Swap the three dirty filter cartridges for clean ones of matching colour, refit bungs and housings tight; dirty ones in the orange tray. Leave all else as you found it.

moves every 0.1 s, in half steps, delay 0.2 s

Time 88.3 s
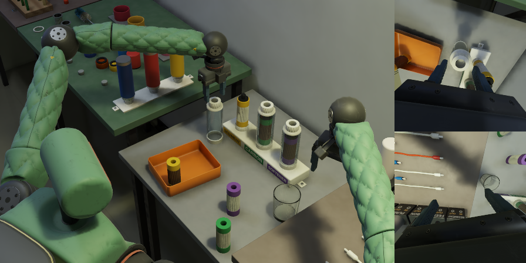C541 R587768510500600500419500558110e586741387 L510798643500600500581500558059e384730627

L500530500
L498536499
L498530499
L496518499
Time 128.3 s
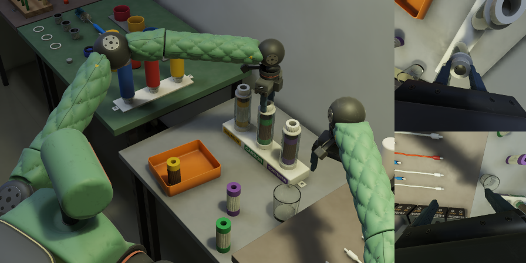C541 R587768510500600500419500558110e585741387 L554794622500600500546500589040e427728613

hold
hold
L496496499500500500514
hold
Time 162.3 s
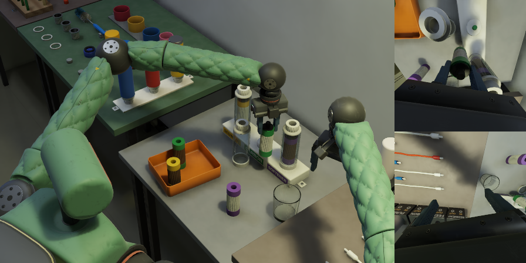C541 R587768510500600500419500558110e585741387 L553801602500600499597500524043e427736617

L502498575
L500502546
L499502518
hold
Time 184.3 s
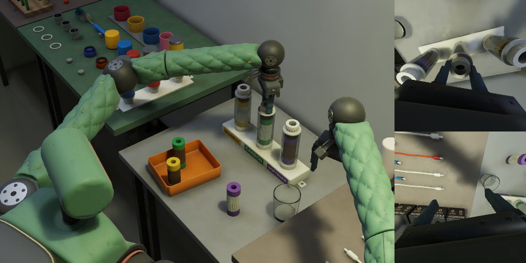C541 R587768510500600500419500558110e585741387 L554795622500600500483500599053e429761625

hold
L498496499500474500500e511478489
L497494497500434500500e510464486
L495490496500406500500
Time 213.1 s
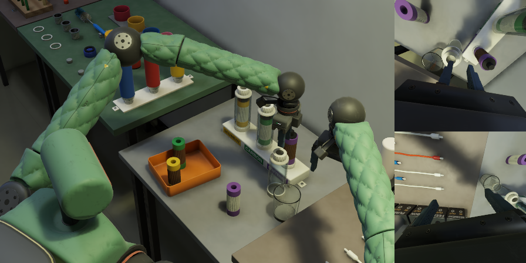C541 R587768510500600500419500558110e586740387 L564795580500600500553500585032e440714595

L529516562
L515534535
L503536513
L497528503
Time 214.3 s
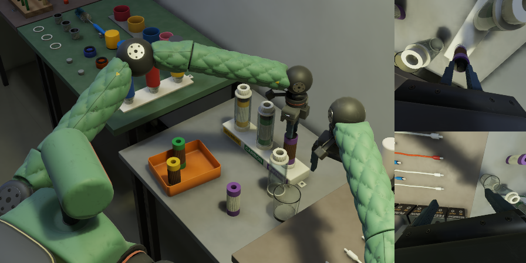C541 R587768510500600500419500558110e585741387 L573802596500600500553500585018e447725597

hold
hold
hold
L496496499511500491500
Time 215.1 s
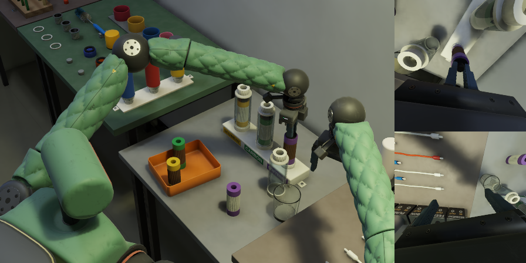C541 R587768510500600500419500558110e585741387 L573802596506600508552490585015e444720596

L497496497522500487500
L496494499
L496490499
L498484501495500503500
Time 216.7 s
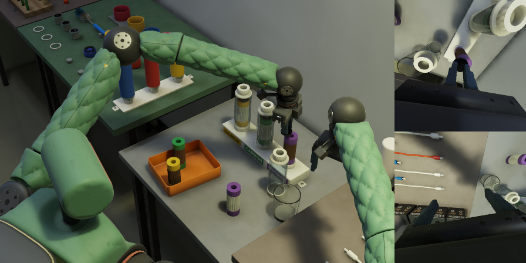C541 R587768510500600500419500558110e585740387 L566796592507599511558487581015e438713596

L408510443489516509500
L413512439493514504500e462492517
L419512432497514503500
L425510427498514501500
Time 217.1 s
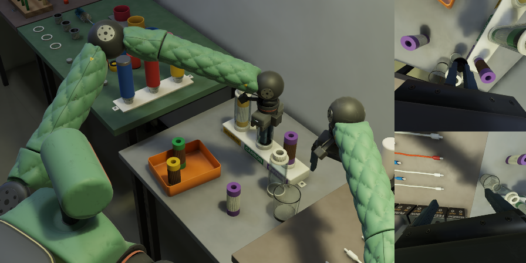C541 R587768510500600500419500558110e585741387 L547798582501600501567499574015e427712603

L429512418500516500500
L438512418500516500500
L441516419499514502500
L449516428498514499500
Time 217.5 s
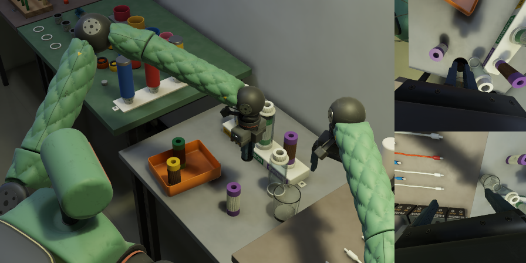C541 R587768510500600500419500558110e586741387 L532801566500600500575499566015e417707604

L463518448498514499500
L478516469500514500500
L487510486
L495502495500504500500
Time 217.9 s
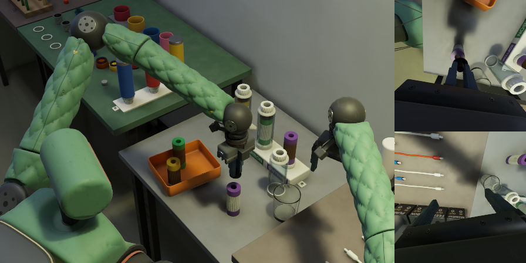C541 R587768510500600500419500558110e586741387 L523805553500600500581500558015e415705603

hold
hold
L498512499
L498528499
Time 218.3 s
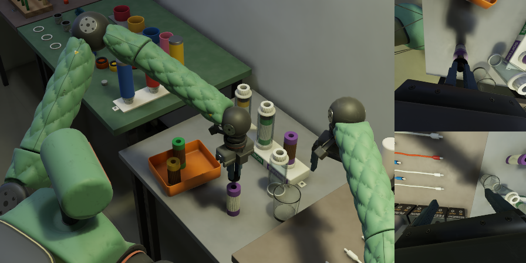C541 R587768510500600500419500558110e586741387 L523806552500600500583500556015e416706603

L498538499
L498536499
L496532499
L496524499
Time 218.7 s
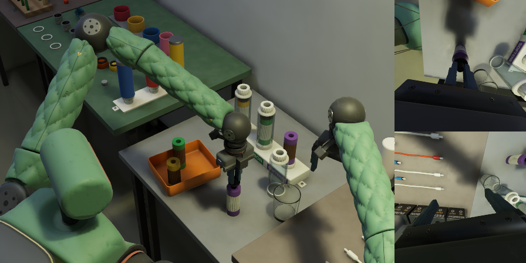C541 R587768510500600500419500558110e586741387 L523812552500600500583500556015e418707604

L496518499
L496514499
L498512499
hold
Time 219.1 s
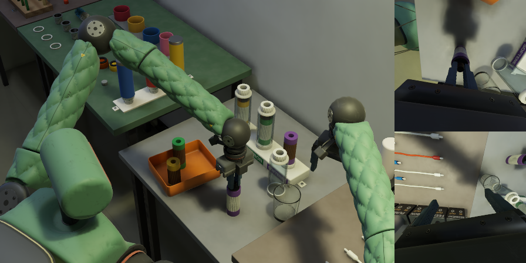C541 R587768510500600500419500558110e586741387 L523817552500600500583499556015e420709604

hold
hold
L496506499
L496500499500500500510
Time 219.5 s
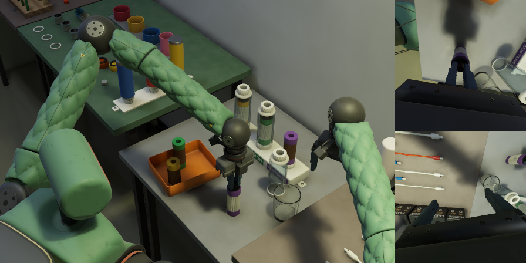C541 R587768510500600500419500558110e586741387 L523817552500600500583500556015e420709604

L496498499
hold
hold
L498492501
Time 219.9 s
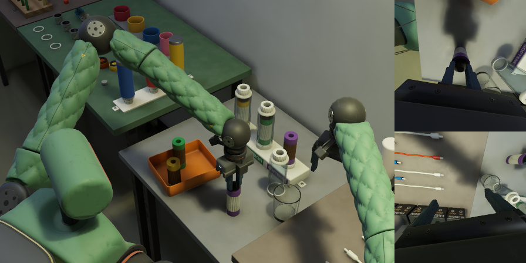C541 R587768510500600500419500558110e586741387 L523817551500600500583500556025e420709604

L498476501
L501458502500500500535
L517442515
L535436532
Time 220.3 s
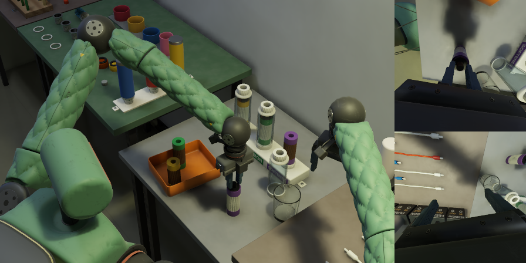C541 R587768510500600500419500558110e586741387 L523814552500600500583500556036e419709604

L554442552
L569450565
L576462569
L576468569
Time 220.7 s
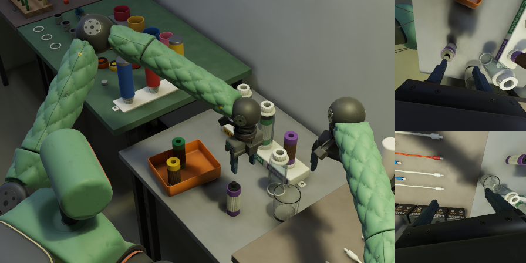C541 R587768510500600500419500558110e586741387 L532802560500600500583500556060e419708603

L578470571
L578474571
L577480573
L577490573
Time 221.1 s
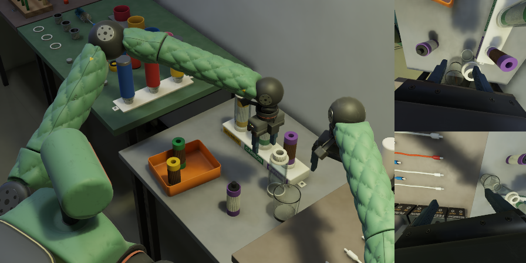C541 R587768510500600500419500558110e586741387 L550796575500600500583501556060e427713603

L577504573
L574520568
L553544550
L528560526
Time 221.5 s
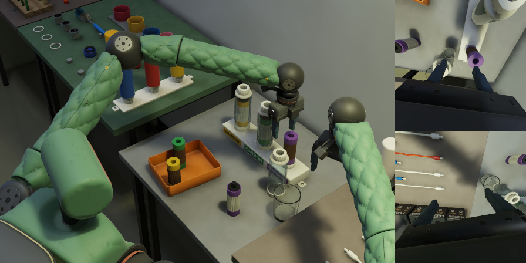C541 R587768510500600500419500558110e586741387 L567795591499600500583501556060e439721601

L509554511e534542499
L499536504e523528498
L496518499e519522497
Le518520497
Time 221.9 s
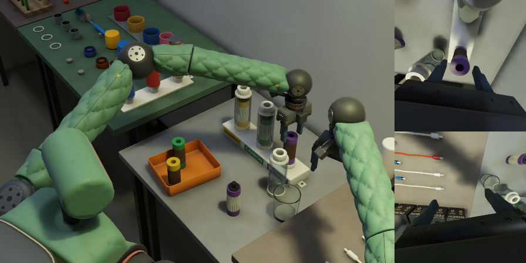C541 R587768510500600500419500558110e585741387 L573806596500600500583500556060e446730601

hold
L498496499500500500471
hold
hold
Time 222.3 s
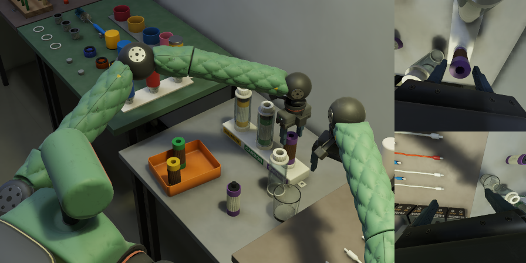C541 R587768510500600500419500558110e585741387 L573808596500600500583500556060e447731601

hold
hold
hold
hold
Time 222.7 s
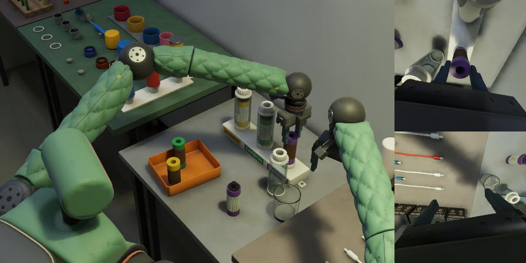C541 R587768510500600500419500558110e585741387 L573808596500600500583500556044e447731601

hold
L496486499
L496474499
L496462499
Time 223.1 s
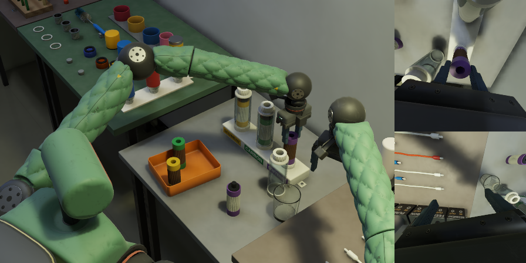C541 R587768510500600500419500558110e585741387 L573808596500600500583500556044e447731601

L494452500
L484444500
L467450499
L440482498
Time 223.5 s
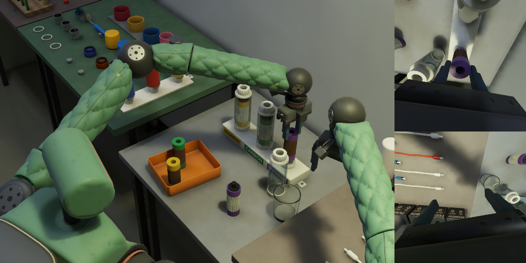C541 R587768510500600500419500558110e585741387 L573802596500600500583500556044e446729601

L416506502
L402510502
L394506502
L390504499e423484531
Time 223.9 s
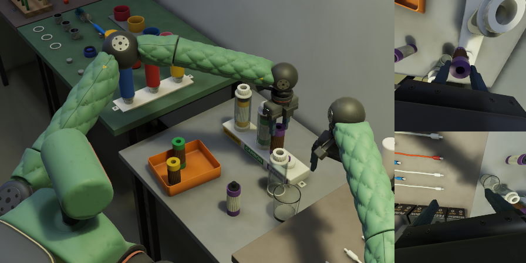C541 R587768510500600500419500558110e585740387 L559799596500600501583500556044e435723605

L389508496e421486530
L389508496e422490528
L390510499
L390510501
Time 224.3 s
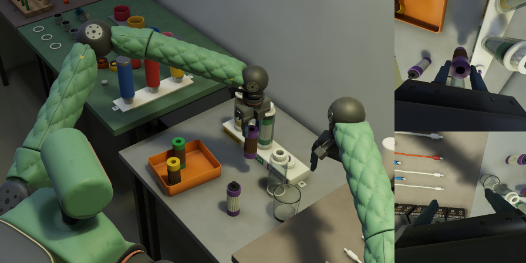C541 R587768510500600500419500558110e585741387 L539801596500600501583499556044e416717612

L394512500
L397514498
L407516497
L430516499
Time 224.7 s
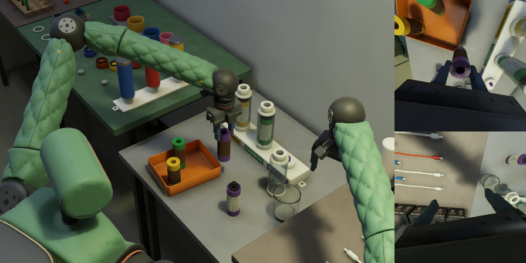C541 R587768510500600500419500558110e586741387 L514804596500600500583499556044e395715617

L457512498
L480508499
hold
hold
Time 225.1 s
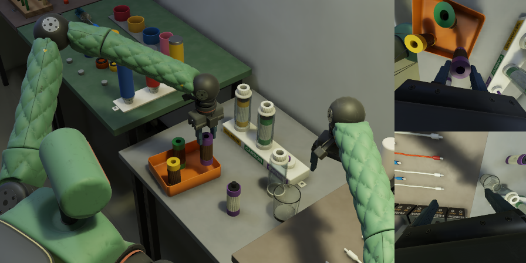C541 R587768510500600500419500558110e586741387 L501808596500600500583500556044e383716620

hold
L496510499
L498528499
L498546499e526522509
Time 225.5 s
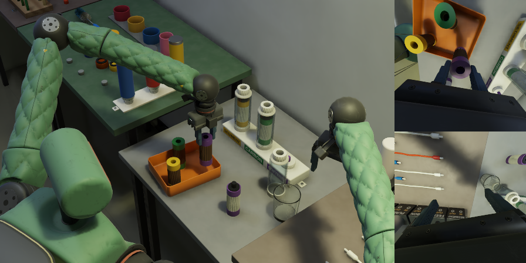C541 R587768510500600500419500558110e586741387 L501808596500600500583500556044e382716620

L498554499e526522509
L498544499
L496530499
L496516499
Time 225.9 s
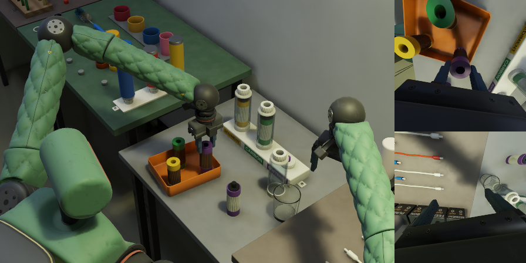C541 R587768510500600500419500558110e586741387 L501819596500600500583500556044e385719621

L496508499
L498502499
hold
hold
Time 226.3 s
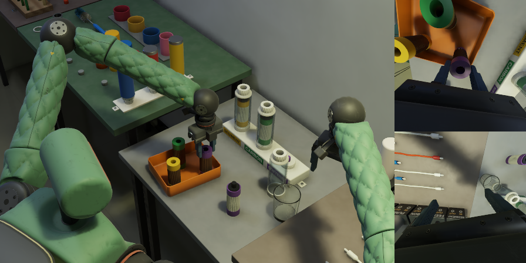C541 R587768510500600500419500558110e586741387 L501822596500600500583500556044e386720622

L498498499
hold
hold
hold
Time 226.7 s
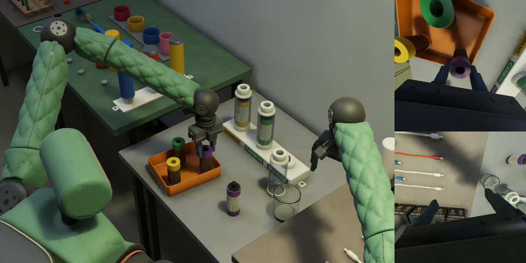C541 R587768510500600500419500558110e586741387 L501822596500600500583500556044e386720622

hold
hold
hold
hold
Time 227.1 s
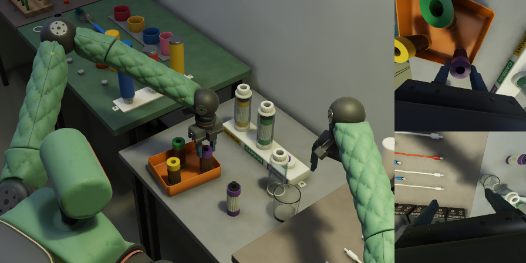C541 R587768510500600500419500558110e586741387 L501822596500600500583500556044e386720622

L498498499500500500513
hold
hold
hold
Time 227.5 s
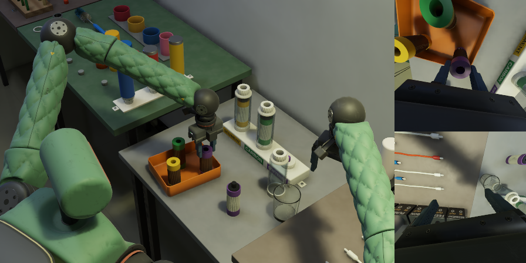C541 R587768510500600500419500558110e586741387 L501822596500600500583500556044e386721622

L496492499
L496480499
L499468498
L504466485
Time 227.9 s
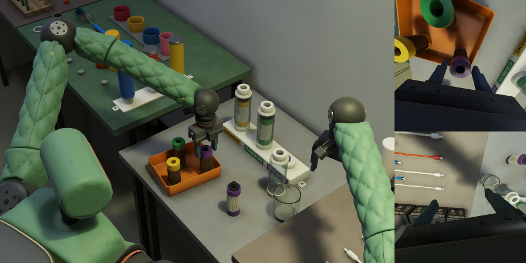C541 R587768510500600500419500558110e586741387 L501821596500600500583500556057e386720622

L513468468498500499503
L526476445
L536482423
L539488411
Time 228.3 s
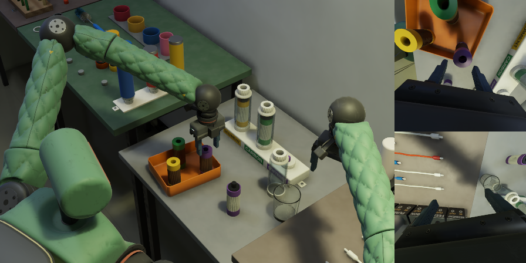C541 R587768510500600500419500558110e586741387 L504815591500600500583500556060e387718620

L542488408
L543490406e582482465
L542490410e581484462
L539490411501500498500e579490464
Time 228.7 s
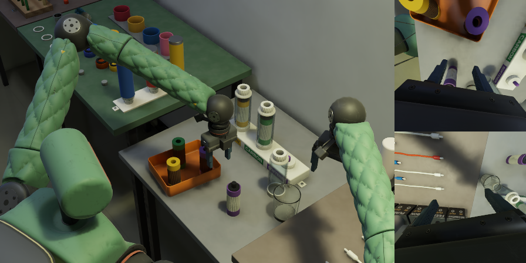C541 R587768510500600500419500558110e586741387 L513813573500600500583501556060e399714615

L534492422
L524494442
L516496463
L505498483
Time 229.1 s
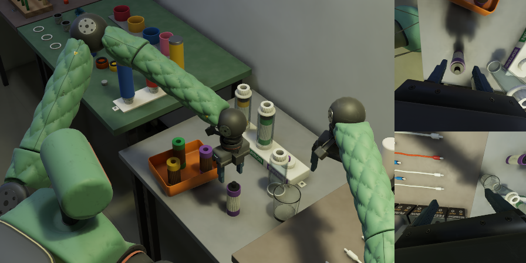C541 R587768510500600500419500558110e586741387 L521812555500600500583500556060e413709607

hold
hold
hold
L498496499
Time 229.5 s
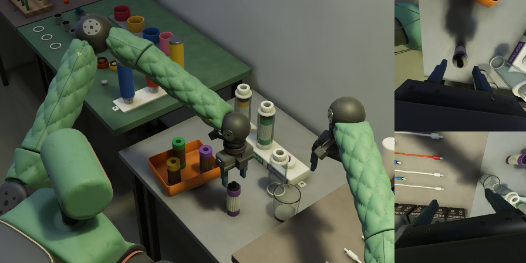C541 R587768510500600500419500558110e586740387 L523812552500600500583500556060e417708605

hold
hold
L500498500
hold
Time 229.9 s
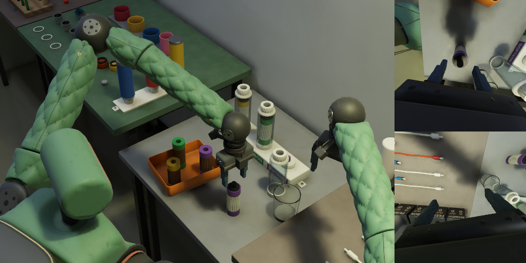C541 R587768510500600500419500558110e586741387 L523811552500600500583500556060e417709605

hold
L496498499
L496508499
L496522499
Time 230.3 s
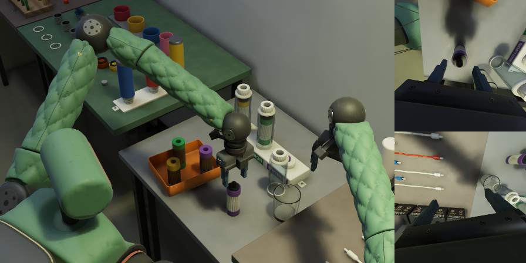C541 R587768510500600500419500558110e586741387 L523812552500600500583500556060e418709605

L496538499
L498546499
L498540499
L496526499
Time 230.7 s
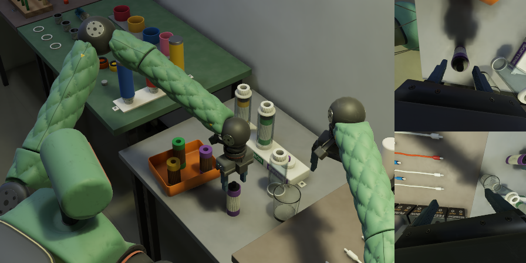C541 R587768510500600500419500558110e586741387 L523818552500600500583500556060e419710605

L496510501
hold
hold
L498496499500500500471
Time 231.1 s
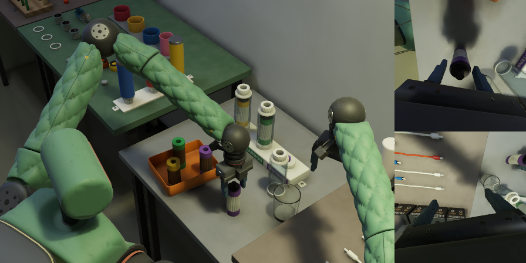C541 R587768510500600500419500558110e586741387 L523823552500600500583500556060e422713606

hold
L498498499
hold
hold
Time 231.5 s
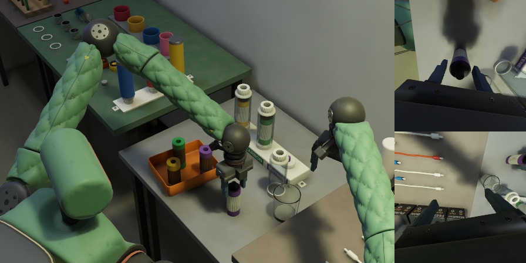C541 R587768510500600500419500558110e586741387 L523823552500600500583500556048e422713606

hold
hold
hold
hold
